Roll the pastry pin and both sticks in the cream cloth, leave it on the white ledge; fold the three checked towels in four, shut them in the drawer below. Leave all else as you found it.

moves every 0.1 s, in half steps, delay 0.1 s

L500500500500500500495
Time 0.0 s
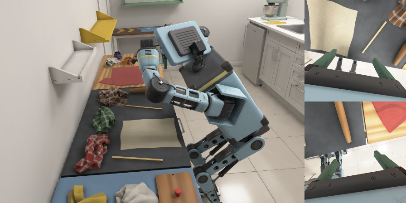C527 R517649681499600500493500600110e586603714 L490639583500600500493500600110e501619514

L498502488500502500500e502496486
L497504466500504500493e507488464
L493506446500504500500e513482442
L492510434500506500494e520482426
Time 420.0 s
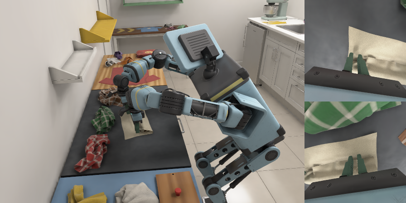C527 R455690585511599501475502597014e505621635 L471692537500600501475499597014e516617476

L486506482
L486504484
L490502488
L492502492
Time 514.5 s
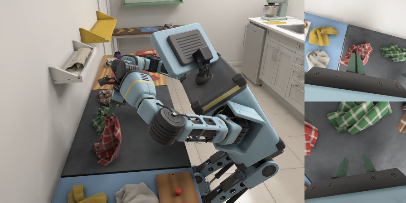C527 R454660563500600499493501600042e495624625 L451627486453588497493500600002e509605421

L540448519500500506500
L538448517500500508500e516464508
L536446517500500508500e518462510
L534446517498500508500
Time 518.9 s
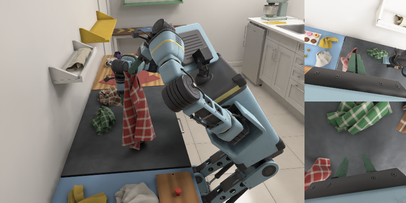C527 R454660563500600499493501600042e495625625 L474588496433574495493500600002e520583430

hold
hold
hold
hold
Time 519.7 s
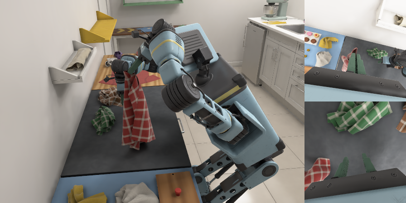C527 R454660562500600498493502600042e495625626 L473588496433575495493500600002e520583430

R550506493474500497500e529516549
R560506489474500497500
R568506488474500497500
R572506488472500497500 L500500500
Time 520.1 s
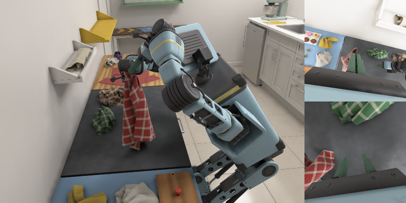C527 R468661560501597477493523597042e502630637 L474588496433574495493500600002e520583430

R574506490472500497500
R574504490474500497503
R568504490474500497500e547516545
R560504489472500497500e549512541
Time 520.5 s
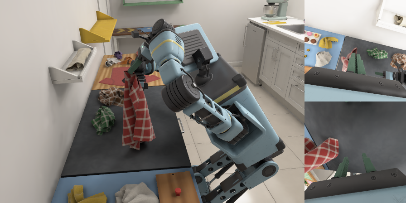C527 R482662558502592460493540591045e512634648 L474588496433574495493500600002e520583430

R546502491472500497500
R534500493476500495500
R518498496486500498500
R504500500494498500500
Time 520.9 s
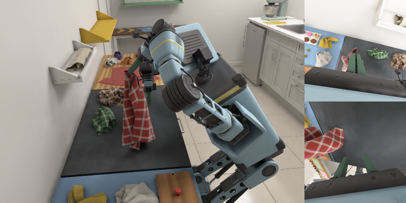C527 R492662556504583444495556583045e520637654 L474588496433574495493500600002e520583430

hold
hold
R500500500
hold
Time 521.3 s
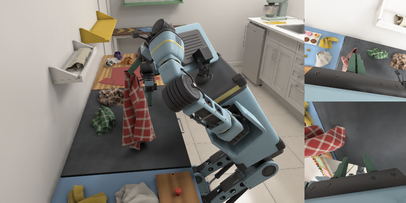C527 R492662556504582443494557582045e521637654 L473588496433575495493500600002e520583430

hold
R498500504504500500500 L490496494500506504500
R494498510508500500500 L478492489500514510500
R492496512510500500500 L468490481500516510500
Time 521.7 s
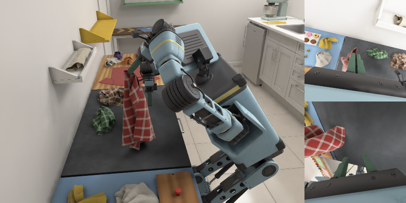C527 R492662557504583445494556583045e520637654 L472588496432573497496500600002e520585428

R490496516510500500500 L465488477500518510500
R488496520510500500500 L459488475502518510500
R487496522510500500500 L455488475502516510500
R487496522508500500500 L453488473500516510500e489532476
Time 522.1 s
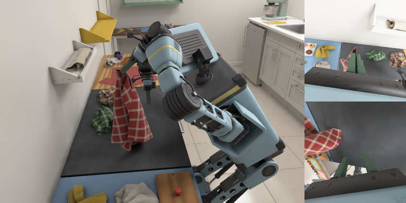C527 R489661561504587451494549587045e519636653 L463585491427568507510499600002e519590421

R487496524508500500500 L453490473500516510500e485538478
R487496526510500500500 L453494473502516510500
R489498526510502500500 L457496473502516510500
R489498528510500502500 L457496475502516508500
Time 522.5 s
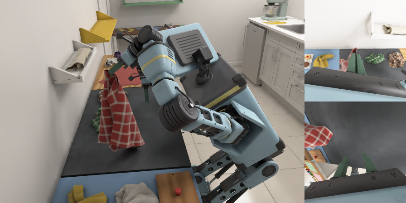C527 R486660566504590457494543590045e519635653 L453583485424562517522500598002e517597416

R487498532510500502500 L455500475502516506500
R485498536508500500500 L453504475502516504500
R485498538508500500500 L451504473502516504500
R487498538510500500500 L451504475502516506500
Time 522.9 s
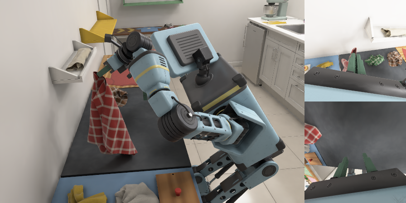C527 R484660573503593463494537593045e521634655 L443583479424559528534500594002e515603413

R487498538510500500500 L453504475502516506500
R489498536508500500500 L459504477502514506500
R491498534508500500500 L464504481502514506500
R493500528510500500500 L472502487502516504500
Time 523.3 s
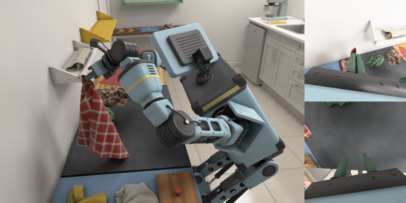C527 R481660581503595469494531595045e523634656 L433584474425555538545500589002e513607412

R494500520510500502500 L478502491502516504500
R496500510 L488502496
L498500498500502502500
hold
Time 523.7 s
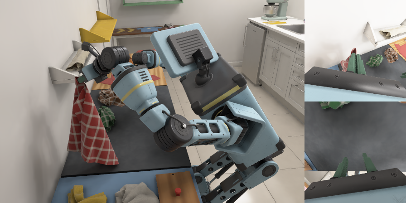C527 R480660585502597474493526596045e523634656 L429585473428553545553500585002e513609413

hold
hold
hold
hold
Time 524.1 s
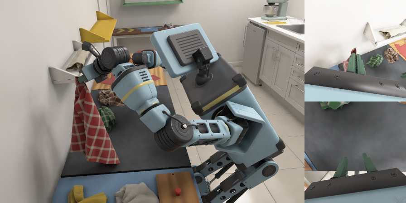C527 R480660585502597474493526596045e523634656 L429585473428553545553500585002e513609412

hold
hold
hold
hold
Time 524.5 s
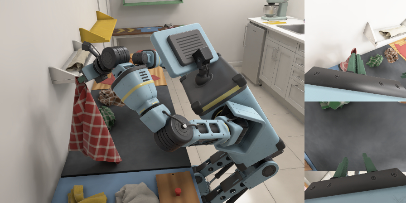C527 R480660585502597474493526596045e523634655 L429585473428553545553500585002e513609412

hold
hold
hold
hold
